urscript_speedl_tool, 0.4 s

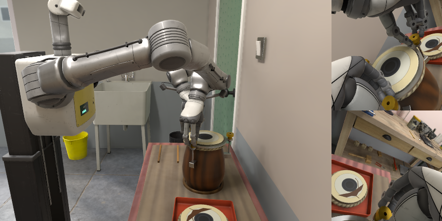R 98 358 824, 0 100 0, -50 0 -87, 19, tips 16 33 134, 27 67 134, 7 69 135, -11 46 60. L 109 358 994, 0 100 0, -69 0 72, 21, tips 16 -32 134, 26 -68 135, 7 -69 135, -11 -47 60. Base. Camera 595, 0 28 96, 100 1 0

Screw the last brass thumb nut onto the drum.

speedl(in_tool([0.003, 0.000, 0.000, 0.00, 0.00, 0.72]), a=5) # right
rq_move(247) # right
set_thumb([-0.001, -0.007, 0.005]) # right
set_index([-0.001, 0.006, 0.004]) # right
set_middle([0.000, 0.000, 0.000]) # right
set_ring([0.000, 0.000, 0.000]) # right
speedl(in_tool([0.000, -0.001, 0.000, 0.00, 0.00, 0.00]), a=5) # left
rq_move(241) # left
set_thumb([0.000, -0.003, 0.000]) # left
set_index([0.000, 0.000, 0.000]) # left
set_middle([0.000, 0.000, 0.000]) # left
set_ring([0.000, 0.000, 0.000]) # left
set_base([0.000, 0.000, 0.000])
